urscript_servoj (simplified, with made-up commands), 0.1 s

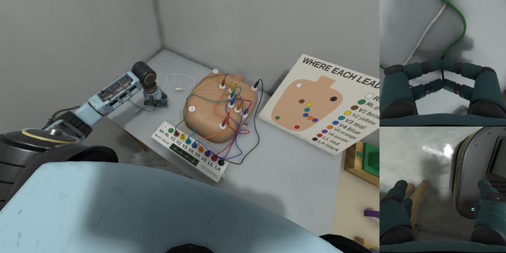R joints -43 7 0 58 -163 18 75, -52 -290 429, -5 0 -100, -5 100 0, 112, tips 19 -66 131, 19 66 131, -19 66 131, -19 -66 131. L joints 19 49 -25 103 46 -92 137, 465 329 799, 13 5 -99, 34 -94 0, 0, tips 19 4 111, 19 -7 111, -19 -6 109, -19 6 109. Torso joints 678. Base. Head 20 62. Camera 111 22 1359, 44 16 -88, 33 -94 0
right: servoj([-0.7496, 0.1157, 0.0047, 1.0145, -2.8512, 0.3219, 1.3110])
right: rq_move(0)
right: set_thumb([0.019, -0.066, 0.131])
right: set_index([0.019, 0.066, 0.131])
right: set_middle([-0.019, 0.066, 0.131])
right: set_ring([-0.019, -0.066, 0.131])
left: servoj([0.3256, 0.8552, -0.4420, 1.8046, 0.8085, -1.6047, 2.3830])
left: rq_move(255)
left: set_thumb([0.019, 0.004, 0.111])
left: set_index([0.019, -0.007, 0.111])
left: set_middle([-0.019, -0.006, 0.109])
left: set_ring([-0.019, 0.006, 0.109])
set_torso([0.678])
set_base([0.000, 0.000, 0.0000])
set_head([0.3411, 1.0822])

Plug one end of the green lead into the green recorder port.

left: servoj([0.3266, 0.8544, -0.4426, 1.8010, 0.8086, -1.6033, 2.3801])
left: set_thumb([0.019, -0.004, 0.105])
left: set_index([0.019, 0.003, 0.104])
left: set_middle([-0.019, 0.002, 0.104])
left: set_ring([-0.019, -0.002, 0.104])
set_base([0.000, 0.000, 0.0001])
set_head([0.3392, 1.0822])
